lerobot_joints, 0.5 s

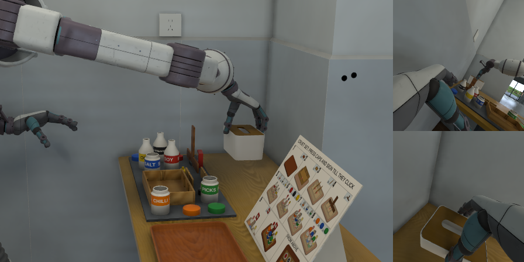R joints 89 37 -86 71 44 -64 80, 920 -277 148, 5 9 -99, 85 -53 -1, 110, tips 21 -7 153, 34 124 155, 9 123 155. L joints -27 29 -4 134 80 -11 0, 373 115 140, 35 -85 -39, -92 -25 -29, 119, tips 21 14 152, 30 -130 154, 6 -130 154. Torso joints 531. Base. Camera -662 -1641 672, 68 69 -25, 72 -70 2
{"right_j1.pos": 88.6, "right_j2.pos": 36.7, "right_j3.pos": -85.9, "right_j4.pos": 70.7, "right_j5.pos": 44.5, "right_j6.pos": -63.8, "right_j7.pos": 79.8, "right_grip.pos": 92, "right_thumb_x.pos": 21.4, "right_thumb_y.pos": -6.8, "right_thumb_z.pos": 153.5, "right_index_x.pos": 33.8, "right_index_y.pos": 123.7, "right_index_z.pos": 155.0, "right_middle_x.pos": 8.6, "right_middle_y.pos": 123.5, "right_middle_z.pos": 154.7, "left_j1.pos": -26.9, "left_j2.pos": 29.2, "left_j3.pos": -4.0, "left_j4.pos": 134.1, "left_j5.pos": 80.2, "left_j6.pos": -10.9, "left_j7.pos": -0.5, "left_grip.pos": 100, "left_thumb_x.pos": 21.4, "left_thumb_y.pos": 13.6, "left_thumb_z.pos": 151.9, "left_index_x.pos": 29.9, "left_index_y.pos": -129.7, "left_index_z.pos": 153.6, "left_middle_x.pos": 5.8, "left_middle_y.pos": -130.2, "left_middle_z.pos": 154.5, "t1.pos": 530.8, "forward.pos": 0.0, "left.pos": 0.0, "turn_left.pos": 0.0}

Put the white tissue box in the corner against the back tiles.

{"right_j1.pos": 88.6, "right_j2.pos": 24.9, "right_j3.pos": -85.5, "right_j4.pos": 52.3, "right_j5.pos": 45.4, "right_j6.pos": -59.1, "right_j7.pos": 75.1, "right_grip.pos": 80, "right_thumb_x.pos": 21.9, "right_thumb_y.pos": 8.5, "right_thumb_z.pos": 156.1, "right_index_x.pos": 33.4, "right_index_y.pos": 116.4, "right_index_z.pos": 156.7, "right_middle_x.pos": 8.6, "right_middle_y.pos": 114.7, "right_middle_z.pos": 155.2, "left_j1.pos": -27.0, "left_j2.pos": 29.2, "left_j3.pos": -4.1, "left_j4.pos": 134.2, "left_j5.pos": 80.2, "left_j6.pos": -10.9, "left_j7.pos": -0.6, "left_grip.pos": 100, "left_thumb_x.pos": 21.4, "left_thumb_y.pos": 13.5, "left_thumb_z.pos": 151.9, "left_index_x.pos": 29.9, "left_index_y.pos": -129.6, "left_index_z.pos": 153.6, "left_middle_x.pos": 5.8, "left_middle_y.pos": -130.1, "left_middle_z.pos": 154.5, "t1.pos": 531.1, "forward.pos": 0.0, "left.pos": -0.1, "turn_left.pos": 0.0}
